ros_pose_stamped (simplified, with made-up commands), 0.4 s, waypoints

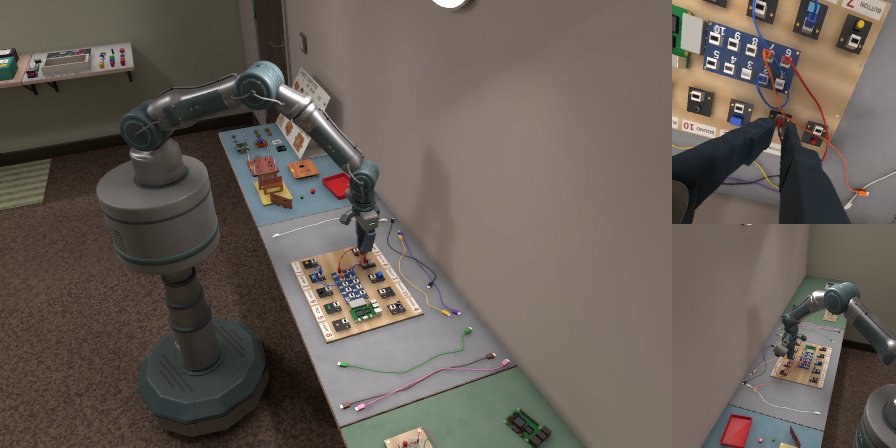R 386 -564 88, -1 1 -100, 39 92 0, 13. Base. Camera -499 -1428 1063, 54 60 -58, 73 -68 -3
pose: {position: {x: 0.3856, y: -0.5640, z: 0.0882}, orientation: {x: -0.198, y: -0.980, z: -0.002, w: 0.006}}
gripper: {position: 0.0130}
base: {forward: 0.0000, left: 0.0000, turn_left: 0.000}

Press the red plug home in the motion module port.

pose: {position: {x: 0.3871, y: -0.5636, z: 0.0765}, orientation: {x: -0.198, y: -0.980, z: -0.001, w: 0.003}}
base: {forward: 0.0000, left: 0.0001, turn_left: 0.000}
